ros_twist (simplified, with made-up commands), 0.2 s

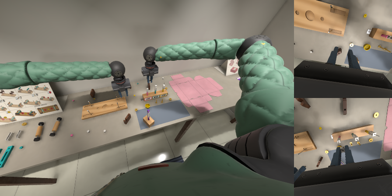R 701 -225 207, 0 -1 -100, 0 -100 1, 13. L 636 -12 184, 1 -1 -100, -1 -100 1, 31. Base. Head -17 49. Camera 140 -26 698, 62 -20 -76, -30 -95 0

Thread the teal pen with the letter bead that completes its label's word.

right_twist: {linear: {x: 0.009, y: 0.069, z: -0.039}, angular: {x: 0.02, y: 0.01, z: 0.00}}
right_gripper: {position: 0.009}
left_twist: {linear: {x: -0.058, y: 0.229, z: -0.034}, angular: {x: 0.00, y: 0.00, z: 0.00}}
left_gripper: {position: 0.031}
cmd_vel: {linear: {x: 0.000, y: 0.000}, angular: {z: 0.00}}
head: {pan: 0.00, tilt: 0.00}
